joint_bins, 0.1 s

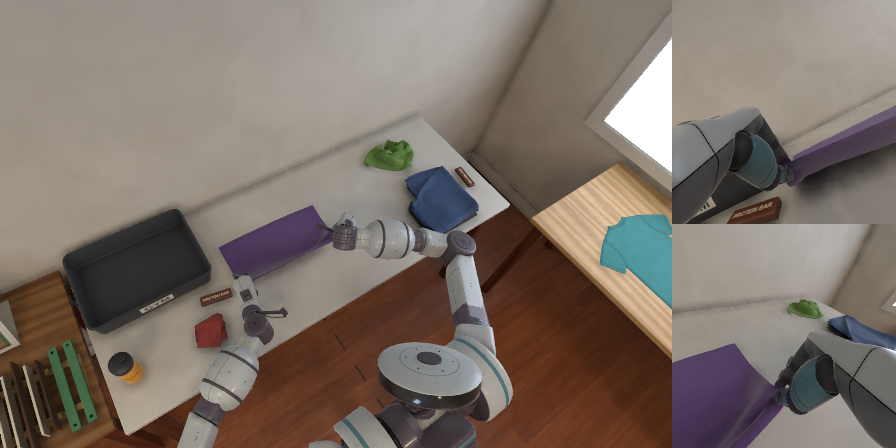R joints 112 42 -70 108 41 -111 119, 818 -202 84, 24 11 -96, 46 -89 1, 0, tips 22 47 153, 30 64 155, 6 58 154. L joints 106 63 -79 123 6 -54 86, 817 213 86, 61 -13 -78, -79 0 -61, 0, tips 20 -44 154, 26 -61 154, 7 -58 153. Torso joints 273. Base. Camera 136 402 1546, 41 -36 -84, -55 -83 8

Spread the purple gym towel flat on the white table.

130 131 122 132 130 130 133 1 128 128 128 128 128 128 128 128 128 124 129 127 131 121 126 132 1 128 128 128 128 128 128 128 128 128 129 128 128 128
